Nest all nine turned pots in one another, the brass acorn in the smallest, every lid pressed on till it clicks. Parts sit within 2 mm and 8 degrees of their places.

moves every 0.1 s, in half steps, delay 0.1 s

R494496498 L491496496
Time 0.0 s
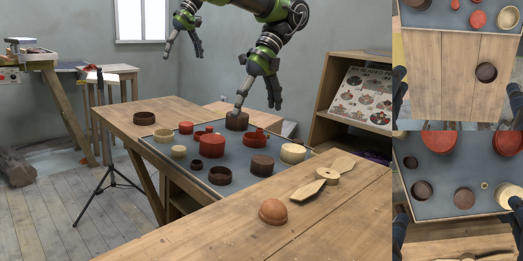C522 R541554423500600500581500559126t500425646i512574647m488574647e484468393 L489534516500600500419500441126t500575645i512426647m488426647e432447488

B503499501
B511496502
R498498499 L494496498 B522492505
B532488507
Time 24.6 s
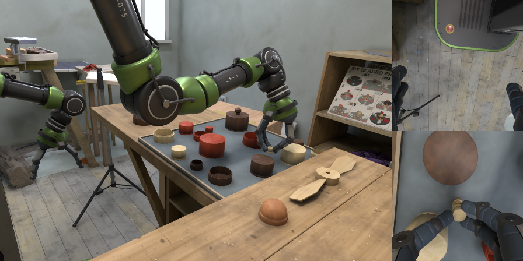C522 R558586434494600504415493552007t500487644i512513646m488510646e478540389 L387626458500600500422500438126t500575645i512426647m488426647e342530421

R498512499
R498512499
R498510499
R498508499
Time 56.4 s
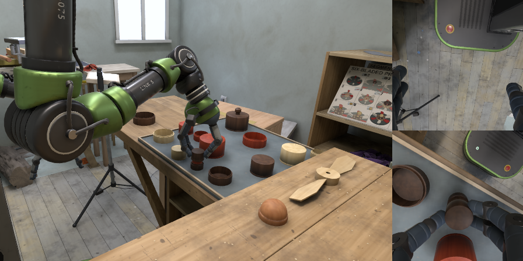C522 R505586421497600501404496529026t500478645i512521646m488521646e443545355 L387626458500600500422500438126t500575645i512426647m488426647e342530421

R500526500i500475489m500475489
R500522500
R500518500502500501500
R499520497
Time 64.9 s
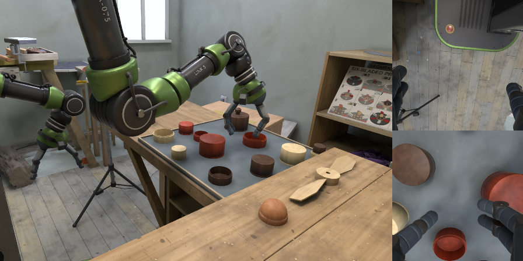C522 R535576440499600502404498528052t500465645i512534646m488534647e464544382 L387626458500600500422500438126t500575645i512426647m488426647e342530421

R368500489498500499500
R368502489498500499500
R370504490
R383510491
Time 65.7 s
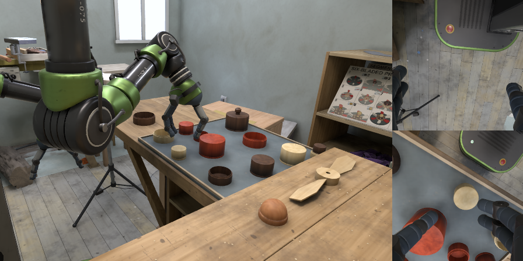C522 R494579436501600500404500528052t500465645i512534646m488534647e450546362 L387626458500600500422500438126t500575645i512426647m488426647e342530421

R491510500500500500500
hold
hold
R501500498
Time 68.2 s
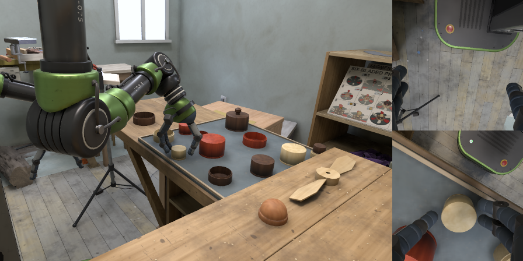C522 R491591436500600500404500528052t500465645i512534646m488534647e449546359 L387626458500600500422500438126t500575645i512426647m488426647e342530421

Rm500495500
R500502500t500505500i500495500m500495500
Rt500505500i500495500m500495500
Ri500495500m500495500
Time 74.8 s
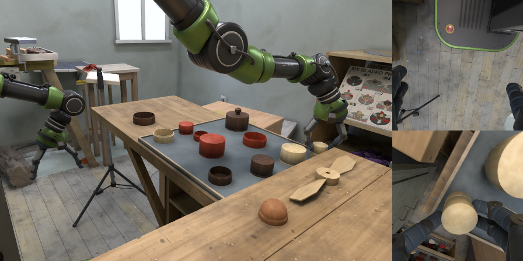C522 R599588444498600501404497528035t500475644i512526646m488526646e511515405 L387626458500600500422500438126t500575645i512426647m488426647e342530421

R475432506
R452416513t500526490m500475491
R420424520
R397438527i500476492m500476492
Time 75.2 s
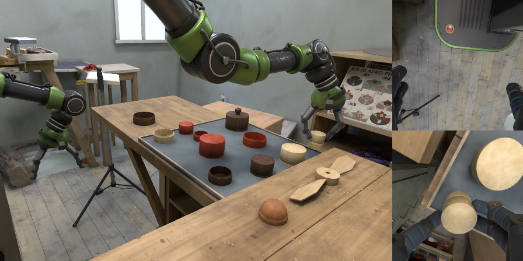C522 R594577446498600501404497528035t500474644i512526646m488526646e507520403 L388626458500600500422500438126t500575645i512426647m488426647e342530421

R381456532
R375472536
R372484537
R370490536
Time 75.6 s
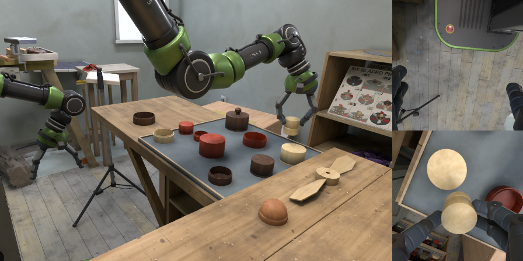C522 R574570452498600501404498528035t500474644i512526646m488526646e494529402 L387626458500600500422500438126t500575645i512426647m488426647e342530421

R370494536
R370498536
R372500537
R372500537
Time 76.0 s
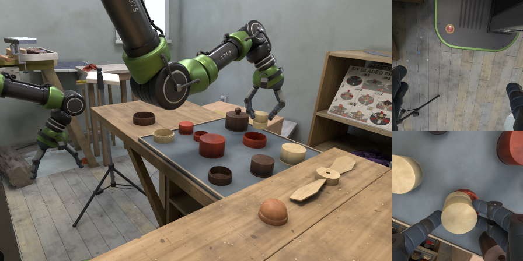C522 R551569458498600501404498528035t500474644i512526646m488526646e482535401 L387626458500600500422500438126t500575645i512426647m488426647e342530421

R372500537
R370504536
R371510534
R376518534
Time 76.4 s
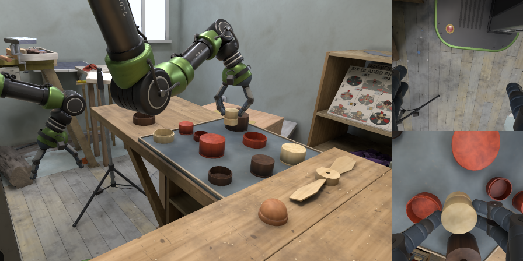C522 R529570465498600501404498528035t500474644i512526646m488526646e472539399 L387626458500600500422500438126t500575645i512426647m488426647e342530421

R393530529
R416542524
R445546514
R470540508
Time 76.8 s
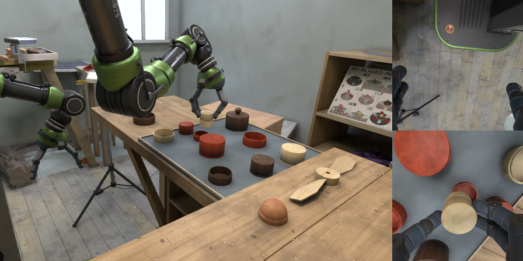C522 R511576470498600501404498528035t500474644i512526646m488526646e464541398 L387626458500600500422500438126t500575645i512426647m488426647e342530421

R488524501
hold
hold
hold
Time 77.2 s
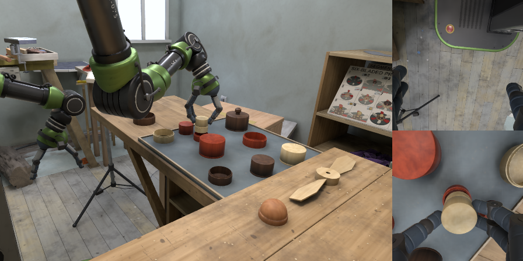C522 R508580471497600501404497528035t500474644i512526646m488526646e463541397 L387626458500600500422500438126t500575645i512426647m488426647e342530421

hold
hold
R501500498
Rt500525491i500477492
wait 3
R499502497
R499508497501500498500
R499510497
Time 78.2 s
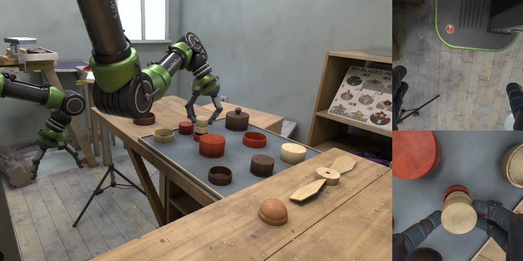C522 R509580471497600501404497528035t500474644i512526646m488526646e463541397 L387626458500600500422500438126t500575645i512426647m488426647e342530421

R499510497
R499508497501500498500
R499508497
R499508497
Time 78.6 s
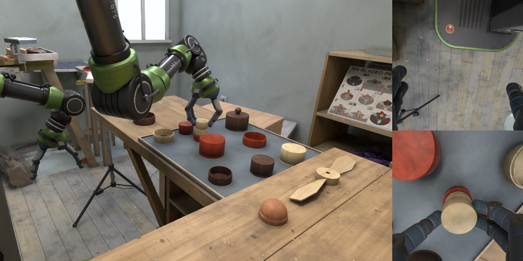C522 R509582471498600501404498528035t500474644i512526646m488526646e462541396 L387626458500600500422500438126t500575645i512426647m488426647e342530421

R498508499
R500508500
R500510500
R500510500
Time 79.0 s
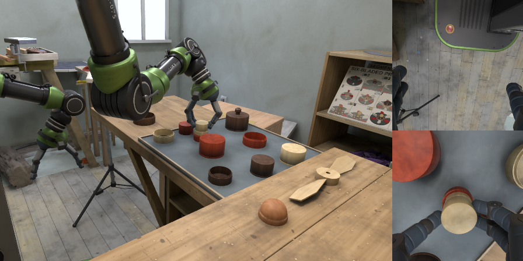C522 R509584471499600502404498528035t500474644i512526646m488526646e462542395 L387626458500600500422500438126t500575645i512426647m488426647e342530421

R500512500
R500512500
R500510500
R501506498
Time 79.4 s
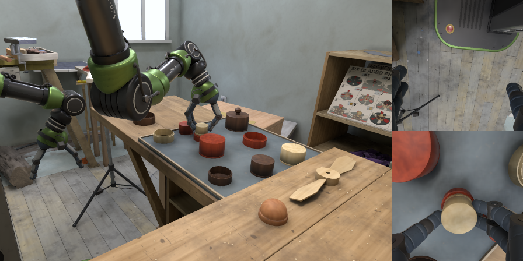C522 R509586471499600501404498528035t500474644i512526646m488526646e462542395 L387626458500600500422500438126t500575645i512426647m488426647e342530421

hold
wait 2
R498500499500498500500t500514496i500487496m500487496
Rt500501500i500499500m500499500
Rt500499500i500501500m500501500
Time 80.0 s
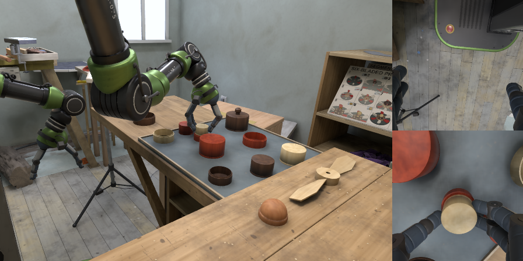C522 R509587471499600502404498528036t500474645i512526646m488526646e462542395 L387626458500600500422500438126t500575645i512426647m488426647e342530421

R501500498500498500500t500498500i500503500m500503500
Rt500497500i500504500m500504500
R501498498t500493500i500507500m500507500
R498484499500502500500t500489500i500510500m500510500
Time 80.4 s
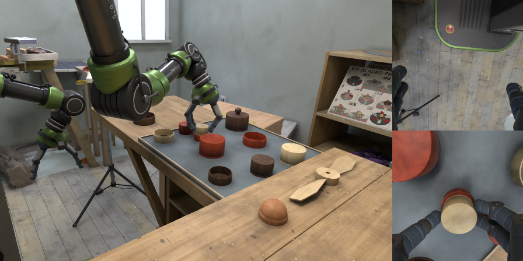C522 R509587471499600501404498527041t500471645i512529646m488529646e462542395 L387626458500600500422500438126t500575645i512426647m488426647e342530421

R496468500i500508500m500508500
R486452511
R476444524
R457454544498500499500
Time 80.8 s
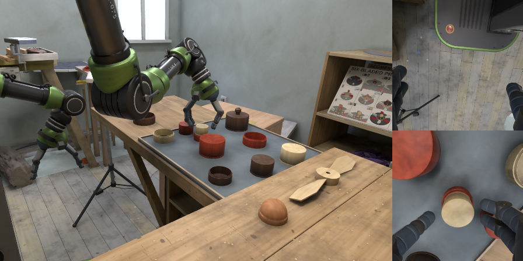C522 R508583472499600501404498527060t500461645i512538646m488538646e462541396 L387626458500600500422500438126t500575645i512426647m488426647e342530421

R442472557
R440496558496500498500
R448512550
R465522532
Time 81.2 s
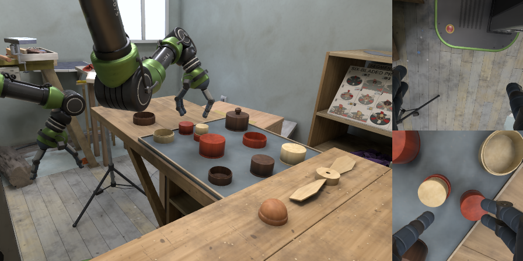C522 R500577481499600500404499527061t500460645i512538646m488538646e461539404 L387626458500600500422500438126t500575645i512426647m488426647e342530421

R481526517
hold
R498508499
hold
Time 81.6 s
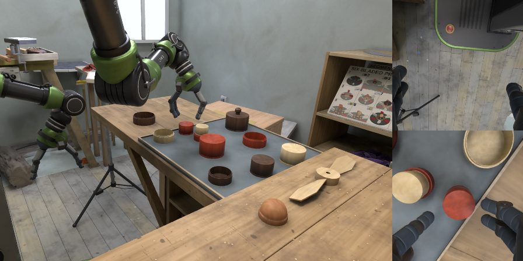C522 R495581485500600500404500528061t500460645i512538646m488538646e460538407 L387626458500600500422500438126t500575645i512426647m488426647e342530421

R499500497
hold
R499502497
R499518497
R501534498
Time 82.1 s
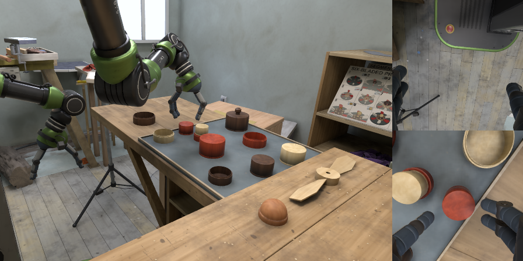C522 R495582485500600500404500527061t500460645i512538646m488538646e460538407 L387626458500600500422500438126t500575645i512426647m488426647e342530421

R500544500501502498500
R500540500
R499526497
R499512497
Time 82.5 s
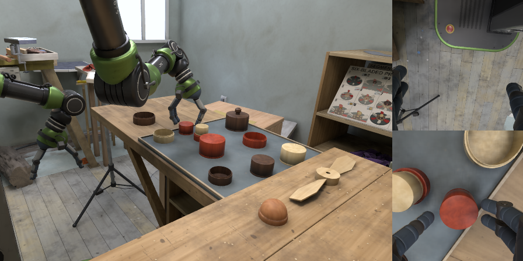C522 R495588486500600500404500528061t500460645i512538646m488538646e460538406 L387626458500600500422500438126t500575645i512426647m488426647e342530421

hold
hold
hold
R501502498t500505500i500495500m500495500
hold
